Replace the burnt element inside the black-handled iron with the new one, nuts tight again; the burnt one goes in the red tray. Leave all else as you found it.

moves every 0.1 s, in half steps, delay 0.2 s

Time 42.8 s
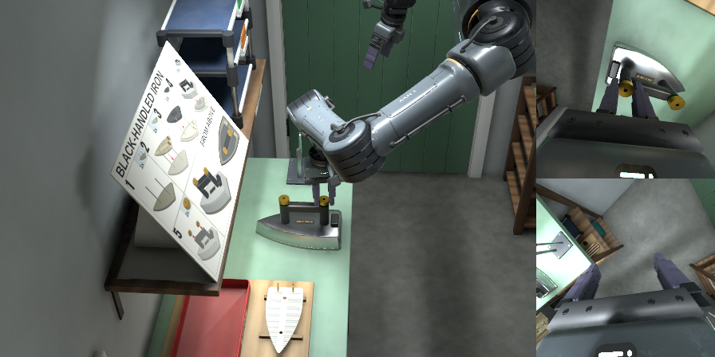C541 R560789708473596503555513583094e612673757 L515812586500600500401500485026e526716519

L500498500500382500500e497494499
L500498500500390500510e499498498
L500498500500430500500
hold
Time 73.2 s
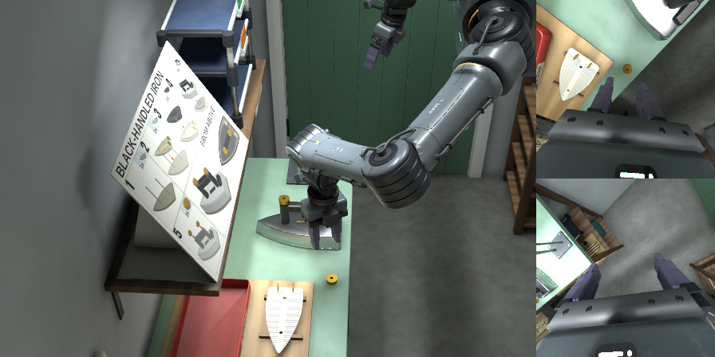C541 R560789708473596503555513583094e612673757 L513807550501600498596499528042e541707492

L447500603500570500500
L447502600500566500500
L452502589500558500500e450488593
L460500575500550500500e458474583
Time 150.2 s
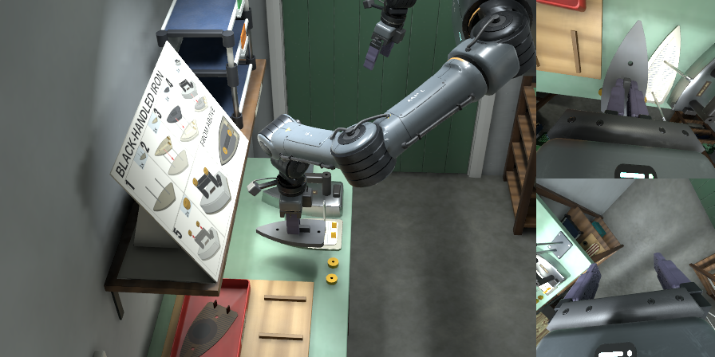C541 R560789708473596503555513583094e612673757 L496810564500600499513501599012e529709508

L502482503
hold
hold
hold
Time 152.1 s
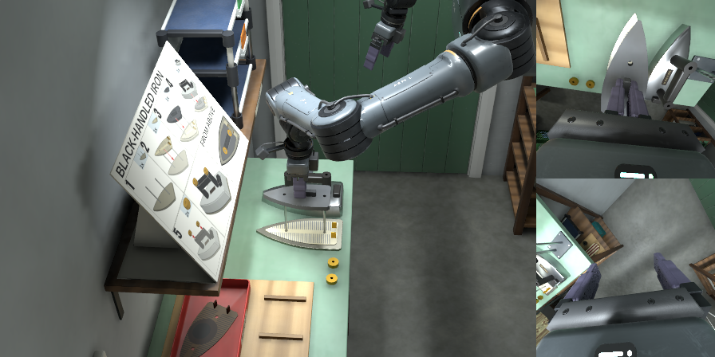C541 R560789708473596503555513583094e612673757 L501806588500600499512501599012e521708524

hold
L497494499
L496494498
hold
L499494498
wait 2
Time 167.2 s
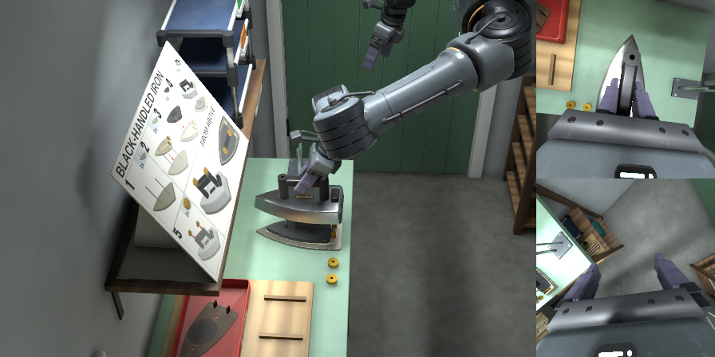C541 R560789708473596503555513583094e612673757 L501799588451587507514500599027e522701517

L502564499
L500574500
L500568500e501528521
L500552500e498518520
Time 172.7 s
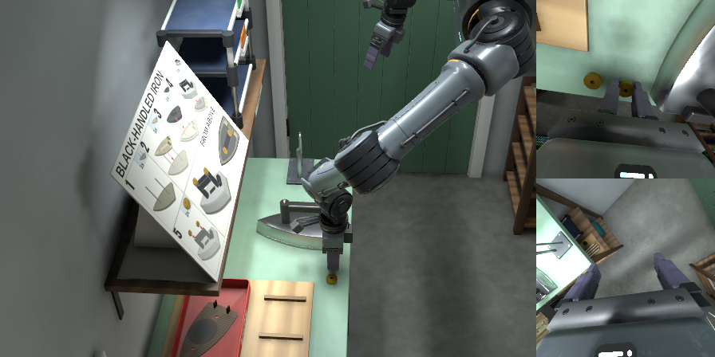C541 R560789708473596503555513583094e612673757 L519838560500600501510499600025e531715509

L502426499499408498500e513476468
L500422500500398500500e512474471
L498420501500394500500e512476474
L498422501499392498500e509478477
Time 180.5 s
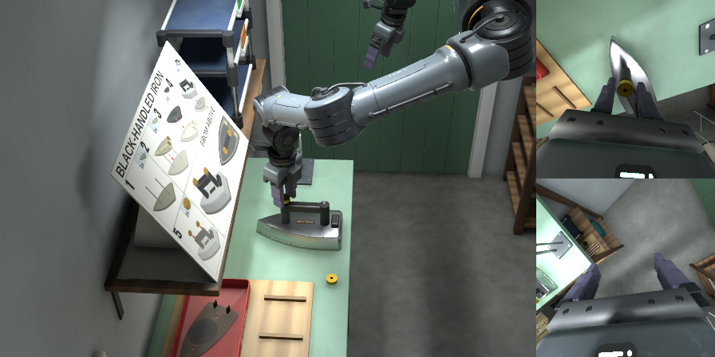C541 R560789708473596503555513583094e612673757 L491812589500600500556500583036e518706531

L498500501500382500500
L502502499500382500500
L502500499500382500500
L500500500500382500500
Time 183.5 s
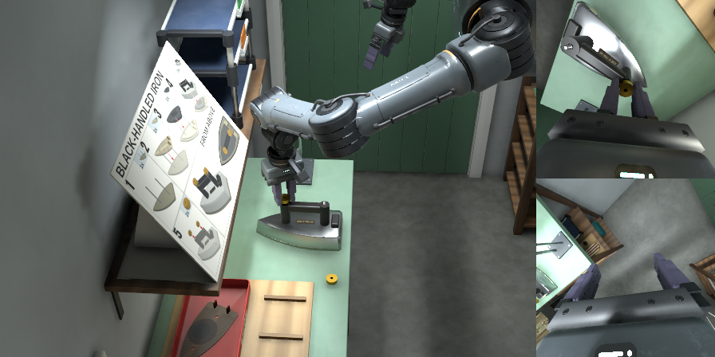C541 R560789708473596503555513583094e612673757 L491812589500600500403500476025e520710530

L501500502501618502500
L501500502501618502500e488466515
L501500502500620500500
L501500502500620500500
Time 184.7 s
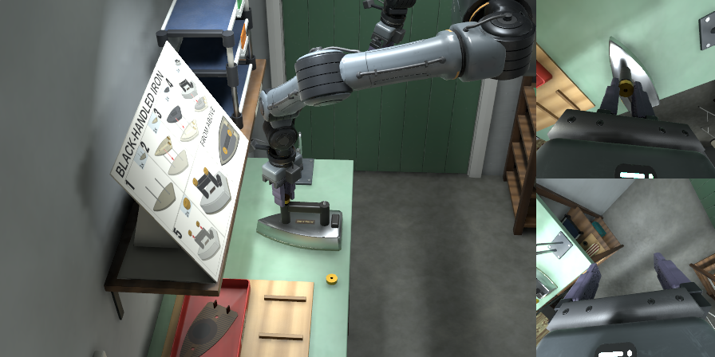C541 R560789708473596503555513583094e612673757 L491812589500600500577500563025e514690541

L500502500500618500500e502500496
L500502500500618500500e501494502
L500502500500610500511
L500502500500570500500
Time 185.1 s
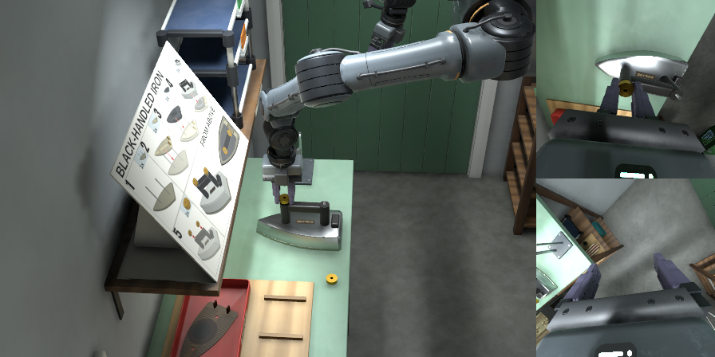C541 R560789708473596503555513583094e612673757 L491812589500600500598500480025e514690541

hold
L500500500500504500500
hold
hold
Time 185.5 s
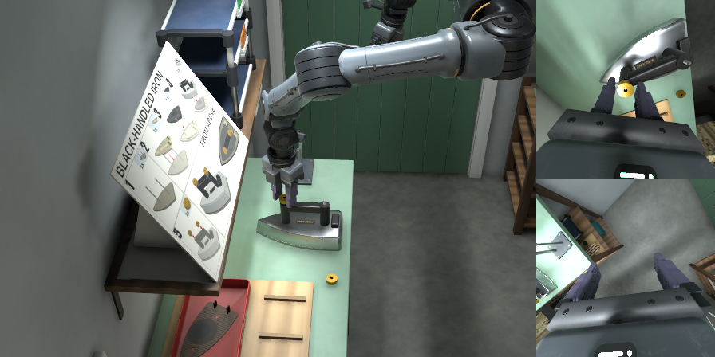C541 R560789708473596503555513583094e612673757 L491812589500600500574500433036e513688543

hold
L501500502500450500500e507534470
L501500502500400500500e512564452
L500502496500382500500
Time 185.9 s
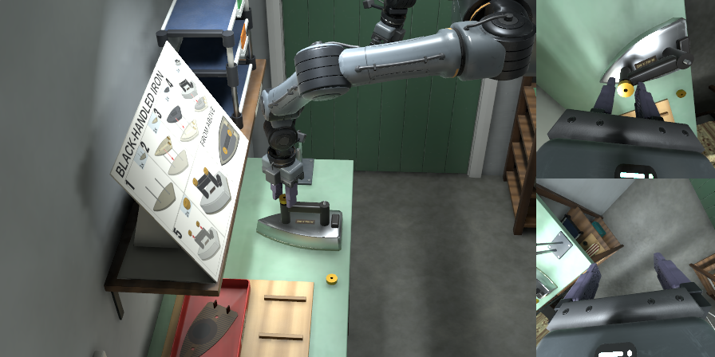C541 R560789708473596503555513583094e612673757 L491812589500600500577500436036e513688543

L499500498500382500500
L500500500500382500500
L500500500500382500500
L500500500500382500500
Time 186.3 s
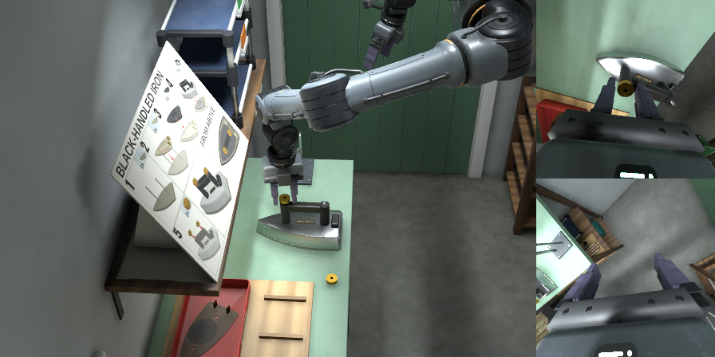C541 R560789708473596503555513583094e612673757 L491812589500600500598500519036e516699535

L500500500500382500500
L500502500500382500500
L500502500500382500500e509520492
L500500500500382500500
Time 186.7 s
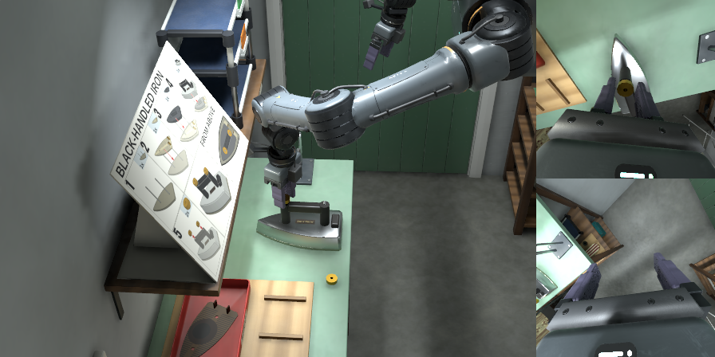C541 R560789708473596503555513583094e612673757 L491812589500600500546500589036e518706531

L498498501500382500500
L500500500500382500500
L501500502500382500500
L500502500499382498500e511522498
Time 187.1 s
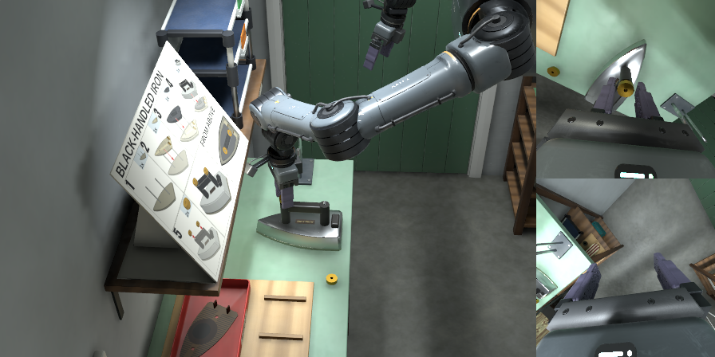C541 R560789708473596503555513583094e612673757 L491812589500600501459499591036e521712530

L500502500499382498500
L500500500500382500500e504510500
L501500502500382500500e502504499
L499498498500382500500e500502500
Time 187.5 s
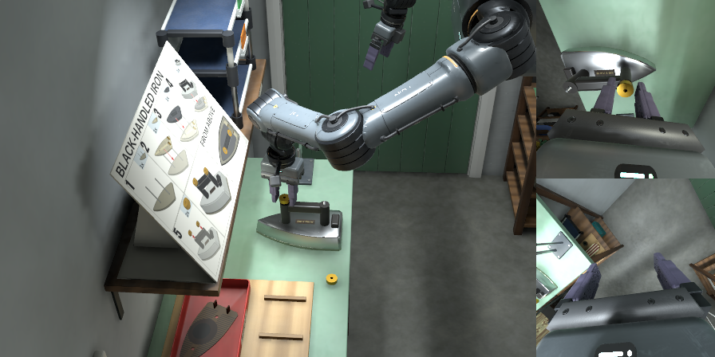C541 R560789708473596503555513583094e612673757 L491812589500600500403500525036e523718529

L500500500500382500500e498498501
L500500500500382500500e498496501
L500500500500382500500e500500500
L500500500500380500500e501502502
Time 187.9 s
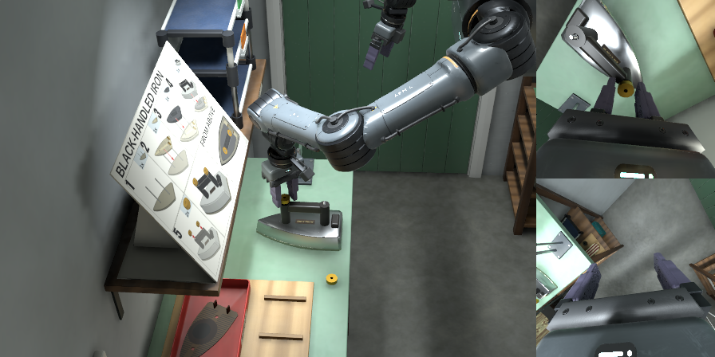C541 R560789708473596503555513583094e612673757 L491812589500600500420500440036e523718529

L500500500500388500464e502502499
L500500500500432500500
L500500500500476500500
L500500500
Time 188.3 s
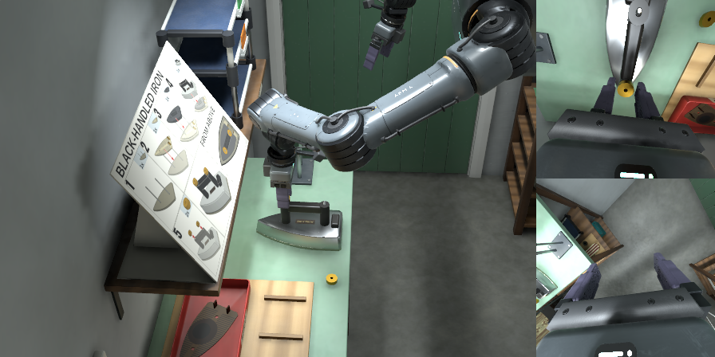C541 R560789708473596503555513583094e612673757 L491812589500600500490500401036e523718529

hold
hold
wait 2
L500500500500550500500
L500500500500600500500e488474503
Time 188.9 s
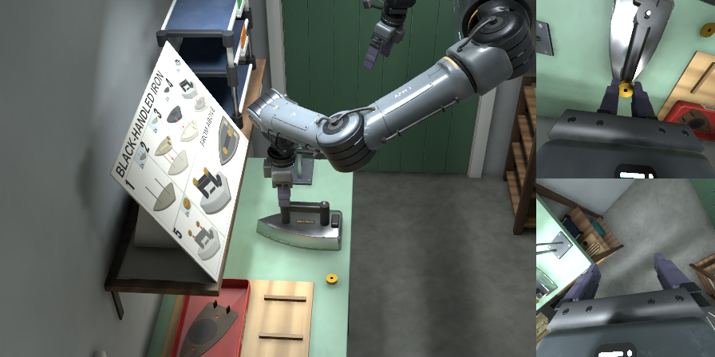C541 R560789708473596503555513583094e612673757 L491812589500600500494500400025e524718529

L500500500500618500500
L500500500500618500500
L500500500500618500500
L500500500500618500500e485470510
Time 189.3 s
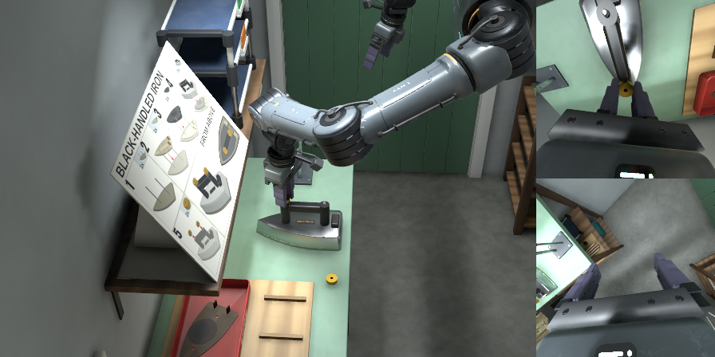C541 R560789708473596503555513583094e612673757 L491812589500600500439500421025e522714529

L500500500500618500500
L500500500498618501500
L500500500498618501500e488468515
L500500500500618500500
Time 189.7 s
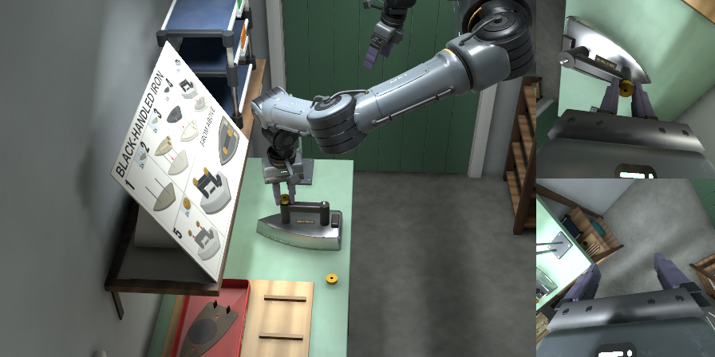C541 R560789708473596503555513583094e612673757 L491812589500600501400500498025e519708531

L500500500500620500500
L500500500500620500500e489466516
L500500500500618500500
L500500500501618502500
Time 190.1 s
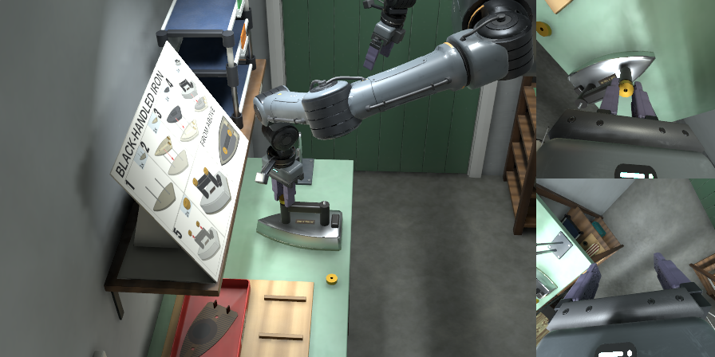C541 R560789708473596503555513583094e612673757 L491812589500600500436500577025e517702534

L500500500501618502500e491466523
L500500500500618500500
L500500500500618500500
L500500500501618502500e497490507
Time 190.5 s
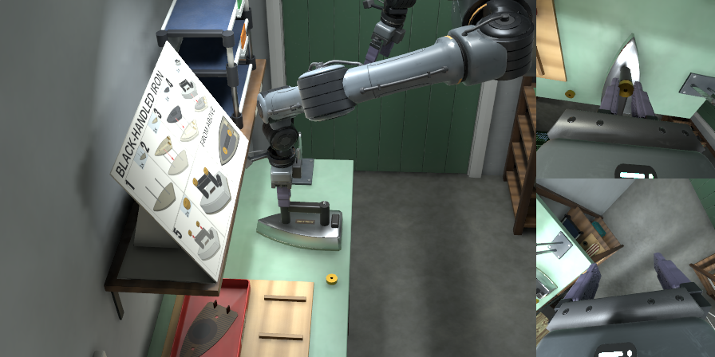C541 R560789708473596503555513583094e612673757 L491812589500600500521500598025e514694538

L500500500501618502500e498500501
L500500500500618500500e500500500
L500500500500618500500e500502500
L500502500500618500500e500504500
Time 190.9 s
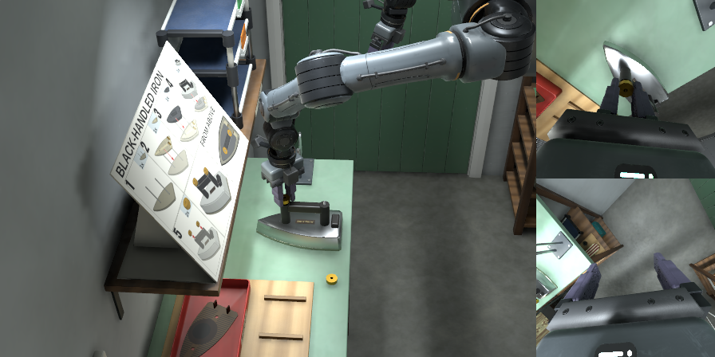C541 R560789708473596503555513583094e612673757 L491812589500600500589500545025e514690541

L500502500500618500500e499498506
L500502500500610500511
L500502500500570500500
hold
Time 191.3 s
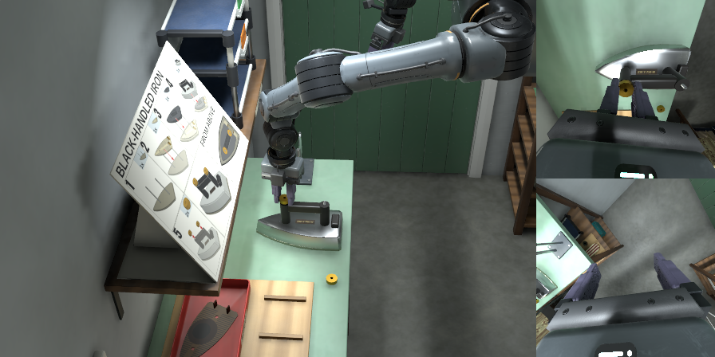C541 R560789708473596503555513583094e612673757 L491812589500600500591500458025e514690541

hold
hold
hold
L500498500500500500500
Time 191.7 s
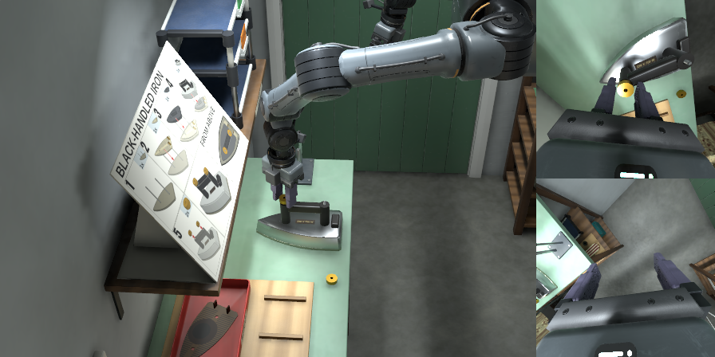C541 R560789708473596503555513583094e612673757 L491812589500600500574500432036e513688543

hold
hold
hold
L501500502500450500500e507536470
L501500502500400500500e515564448
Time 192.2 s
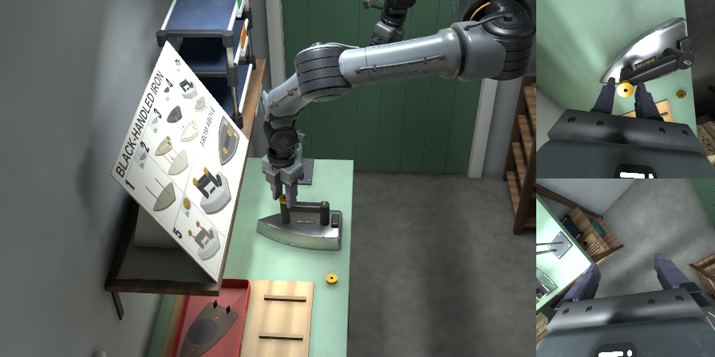C541 R560789708473596503555513583094e612673757 L491812589500600500574500433036e513688543

L501502497500382500500
L499500498500382500500
L498500501500382500500
L500502500500382500500
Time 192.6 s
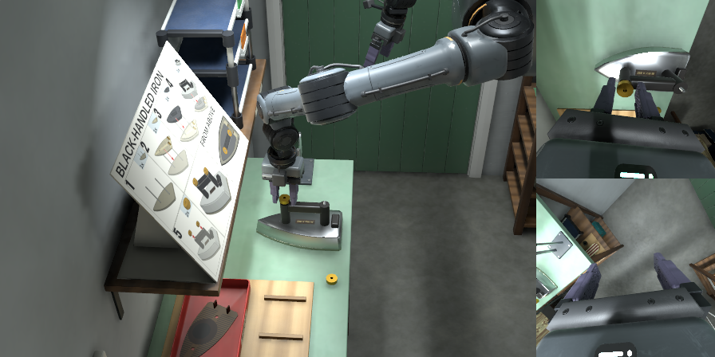C541 R560789708473596503555513583094e612673757 L491812589500600500599500486036e515698536

L500502500500382500500
L500500500500382500500
L500500500500382500500e507522493
L500500500500382500500
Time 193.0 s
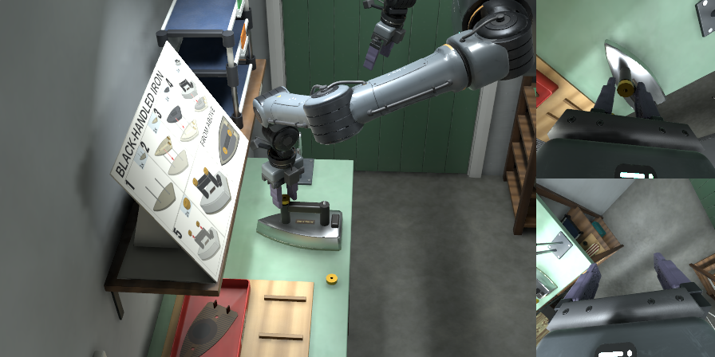C541 R560789708473596503555513583094e612673757 L491812589500600500573500569036e518705532

L500500500500382500500
L500500500500382500500e510524496
L500500500500382500500
L498500501500382500500
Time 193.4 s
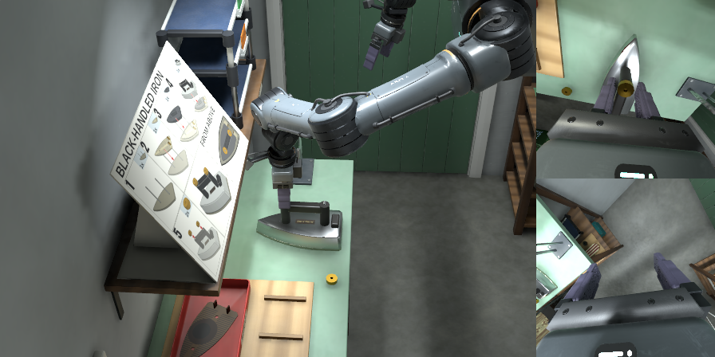C541 R560789708473596503555513583094e612673757 L491812589500600500492500600036e520711530

L502502499499382498500
L500500500499382498500
L500500500500382500500e504510500
L501500502500382500500e502502499
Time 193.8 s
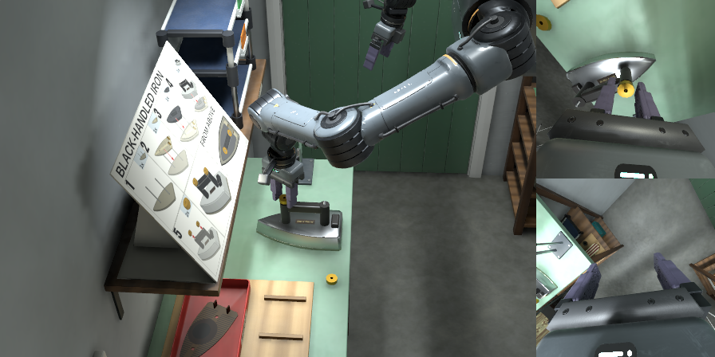C541 R560789708473596503555513583094e612673757 L491812589500600500417500556036e523717529

L500500500500382500500e500500500
L500500500500382500500e497496502
L500500500500382500500
L500500500500382500500e500502500
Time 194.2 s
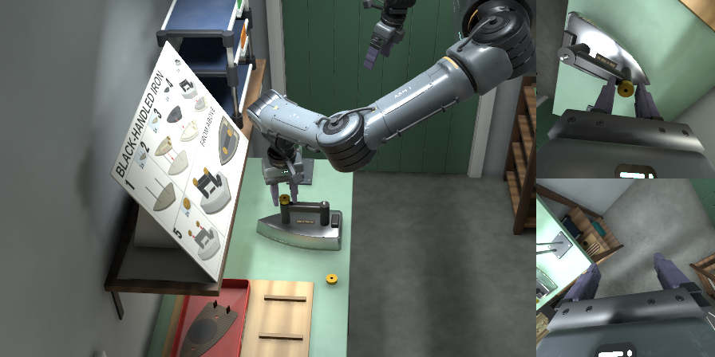C541 R560789708473596503555513583094e612673757 L491812589500600500405500470036e524718529

L502500499500382500500e498496501
L498498501500390500464e498496501
L500500500500430500500
hold
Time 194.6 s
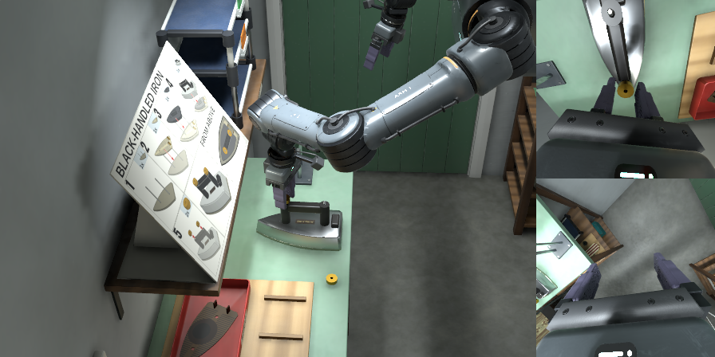C541 R560789708473596503555513583094e612673757 L491812589500600500464500407036e524718529

L500500500
hold
hold
hold
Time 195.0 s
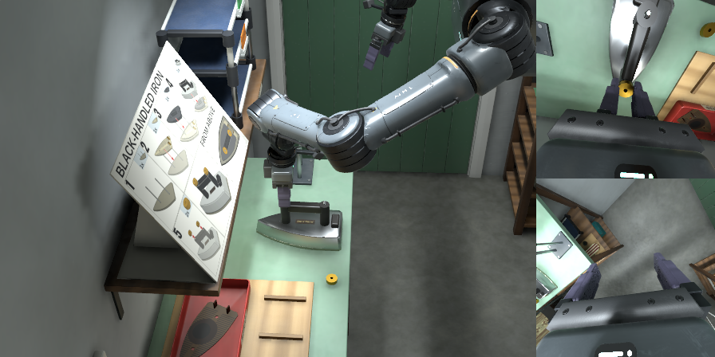C541 R560789708473596503555513583094e612673757 L491812589500600500494500400025e524719529

hold
L500500500500550500500
L500500500500600500500
L500500500500616500500e486470504
L500500500500618500500
L500500500500618500500
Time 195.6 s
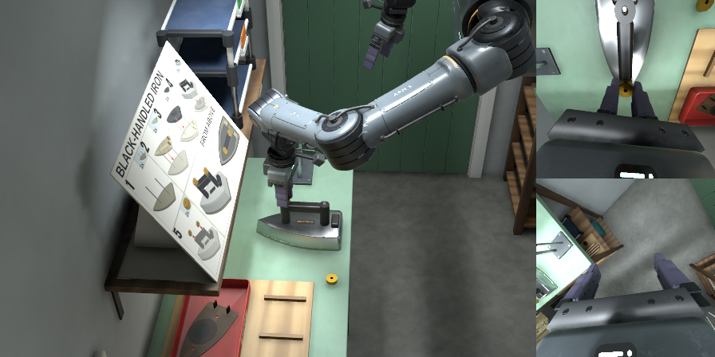C541 R560789708473596503555513583094e612673757 L491812589500600500458500409025e523717529

L500500500500618500500
L500500500500618500500e484468512
L501500502500618500500
L501500502500618500500
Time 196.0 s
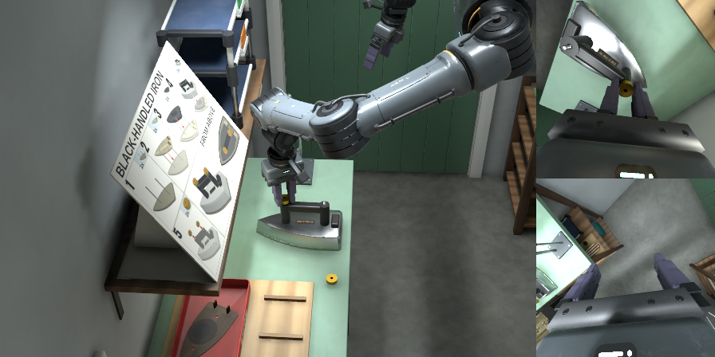C541 R560789708473596503555513583094e612673757 L491812589500600500403500476025e520711530

L501500502500620500500
L500500500500618500500e487466517
L501500502500618500500
L501500502501618502500
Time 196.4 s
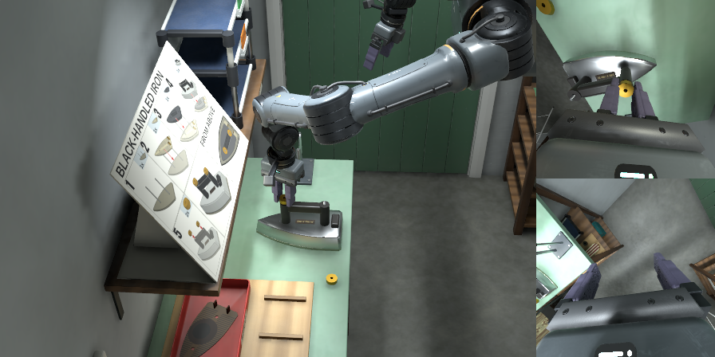C541 R560789708473596503555513583094e612673757 L491812589500600500421500561025e517704533

L501500502501618502500
L501500502500618500500e490464525
L501502502500620500500
L502502499500618500500
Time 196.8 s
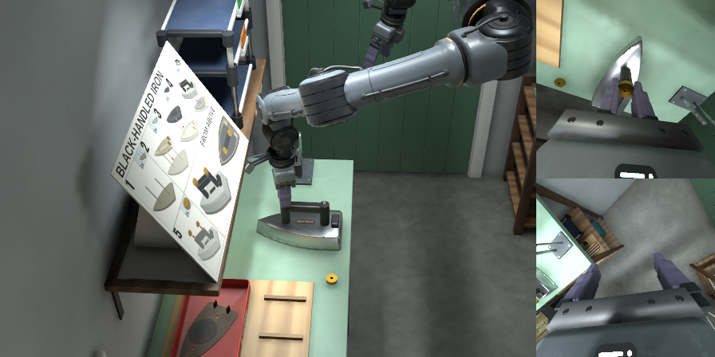C541 R560789708473596503555513583094e612673757 L491812589500600500498500600025e515697537

L502502499501618502500e496488509
L502502499501618502500e501498497
L500502500500618500500e502502496
L500502500500618500500e500504500
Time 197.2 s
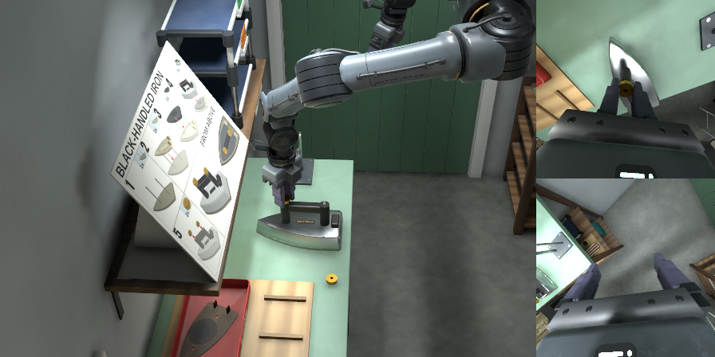C541 R560789708473596503555513583094e612673757 L491812589500600500577500564025e514691541

L500502500500618500500e499498503
L500502500500618500500e499498506
L500502500500610500511
L500502500500568500500
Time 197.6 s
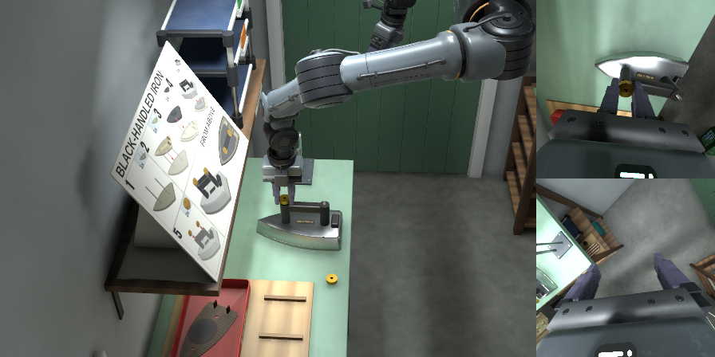C541 R560789708473596503555513583094e612673757 L491813589500600500598500479025e514690541

L500502500500524500500
hold
hold
hold
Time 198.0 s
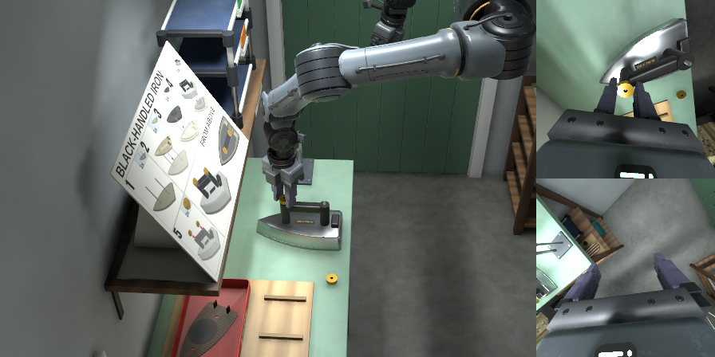C541 R560789708473596503555513583094e612673757 L491813589500600500574500432036e513688543

L500498500
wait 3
L500500500500450500500e507534470
L500500500500400500500e512564452
L501502497500382500500
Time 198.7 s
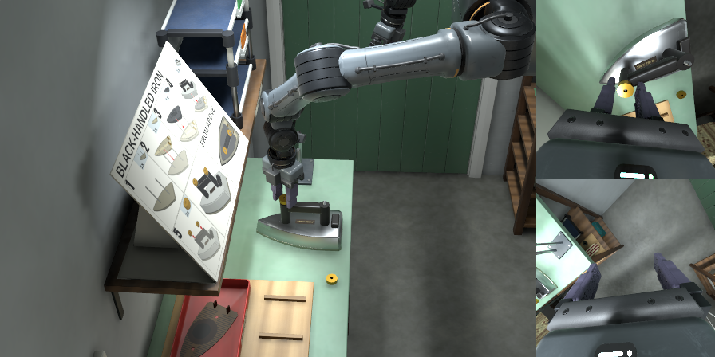C541 R560789708473596503555513583094e612673757 L491813589500600500574500433036e513688543

L500500500500382500500
L500500500500384500500
L500502500500382500500
L500502500500382500500
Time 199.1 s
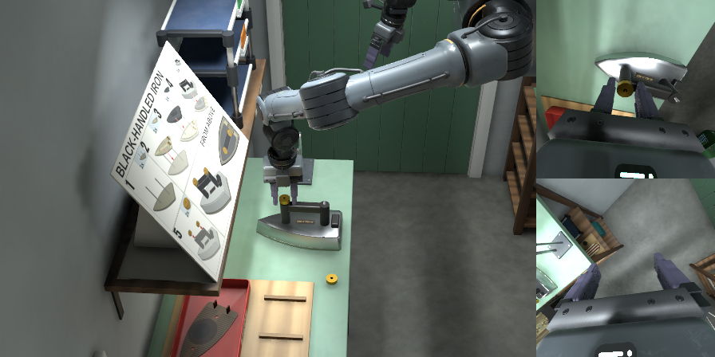C541 R560789708473596503555513583094e612673757 L491813589500600500600500508036e516700535

L500500500500382500500
L500500500500382500500e509522492
L500500500499382498500
L498500501500382500500
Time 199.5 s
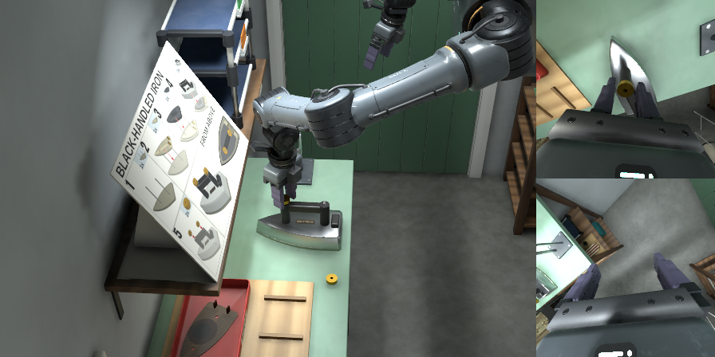C541 R560789708473596503555513583094e612673757 L491813589500600500556500583036e519707531

L500500500500382500500
L502500499500382500500
L500500500500382500500e510522496
L500500500500382500500
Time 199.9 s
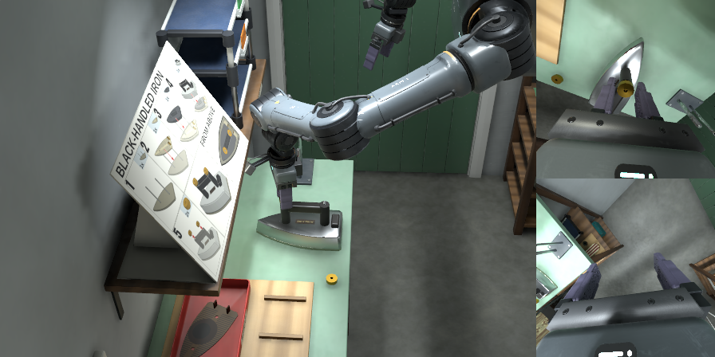C541 R560789708473596503555513583094e612673757 L491813589500600500470500595036e521713530

L500500500500382500500
L500502500500382500500e506512501
L500500500500382500500e501504502
L498498501500382500500e503506501
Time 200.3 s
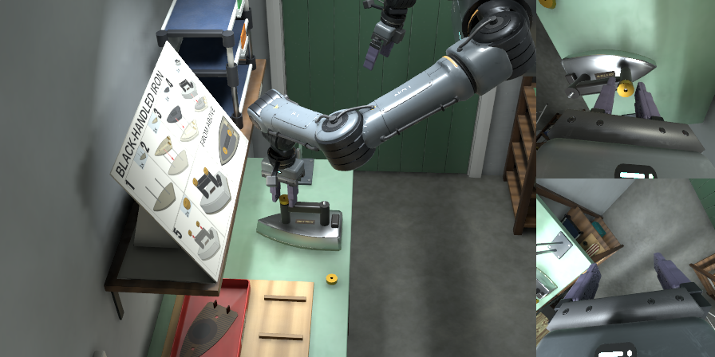C541 R560789708473596503555513583094e612673757 L491813589500600500407500536036e524718529

L500500500500382500500e500500500
L500502500500382500500e499500503
L500500500502382499500e498498501
L503500501502382499500e499498498
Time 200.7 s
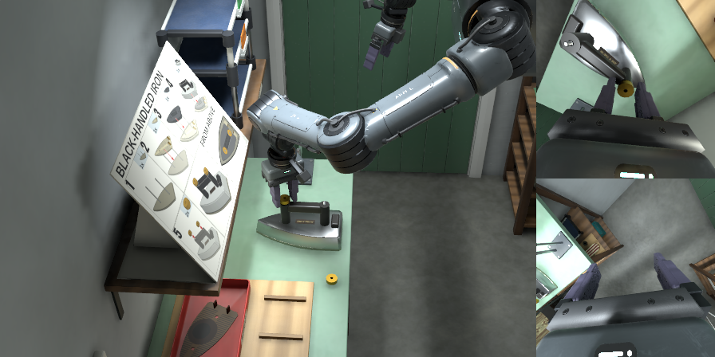C541 R560789708473596503555513583094e612673757 L491813589500600500414500450036e524719529

L500500500500390500464e498498501
L500500500500430500500
hold
hold
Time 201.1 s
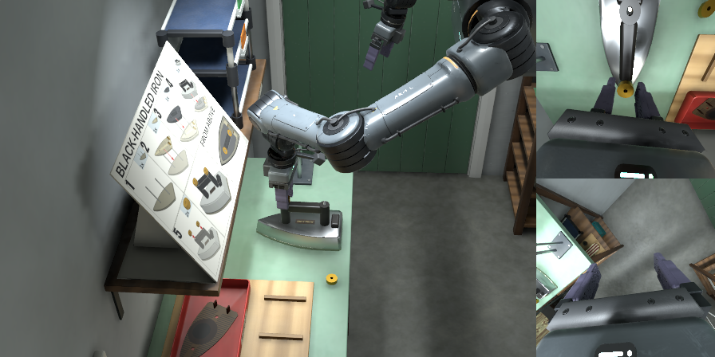C541 R560789708473596503555513583094e612673757 L491813589500600500483500401036e524719529

L500500500500500500500
hold
hold
hold
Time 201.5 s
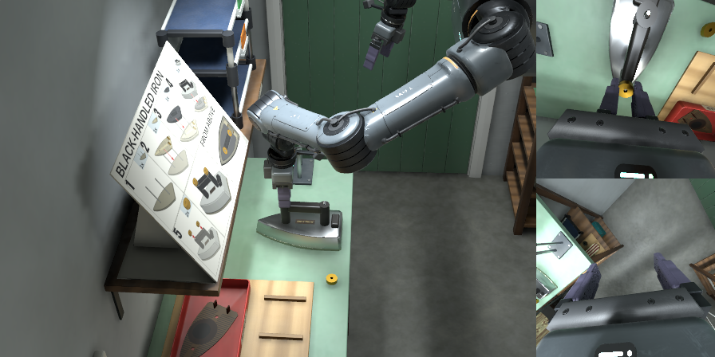C541 R560789708473596503555513583094e612673757 L491813589500600500494500400025e524719529

L500500500500546500500
L500500500500590500500
L500500500500604500500
L500500500500606500500e485472507
L500500500500608500500
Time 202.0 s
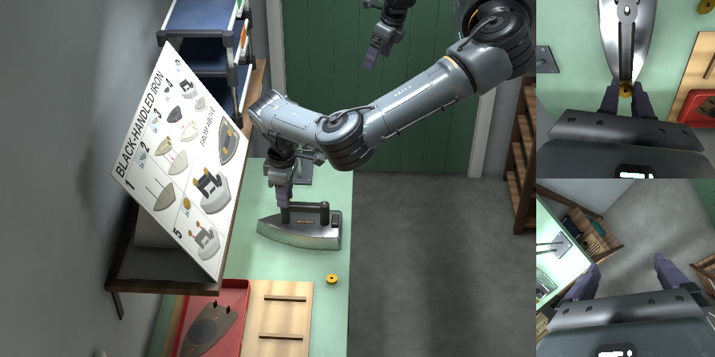C541 R560789708473596503555513583094e612673757 L491813589500600500461500408025e523717529

L500500500500608500500
L501500502500606500500
L501500502500606500500e488470510
L501500502500608500500
